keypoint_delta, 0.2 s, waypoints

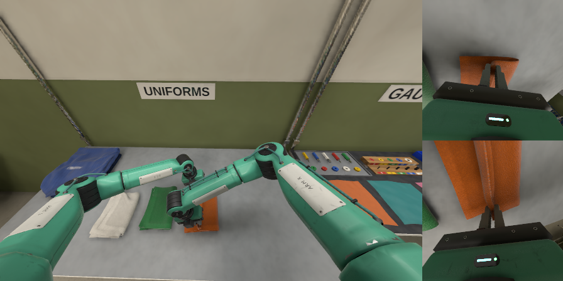R -61 709 252, 32 95 3, 95 -32 4, 8. L -62 711 432, 31 95 -4, 95 -30 7, 11. Base. Head 0 40. Camera 1560, 0 64 76, 100 0 0

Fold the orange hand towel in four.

R483512498510497500501499500 L483512499500499500512497500 B500500500
